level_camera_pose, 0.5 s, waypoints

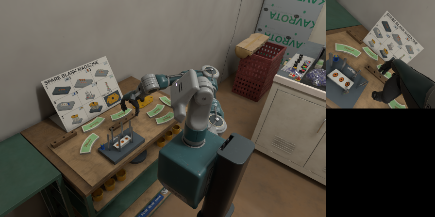R -125 766 955, 0 100 0, -84 0 54, 59, tips 15 10 124, 23 84 125, 6 84 125, -10 40 65, -22 40 58. Base. Camera 936, 3 61 79, 100 -5 0
R469691489500600500416500554059t500500500i500500500m500500500r500500500l500500500 B500500500

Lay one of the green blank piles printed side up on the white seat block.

R494708528500600500425500566062t500498500i500501500m500501500r500501501l501499502
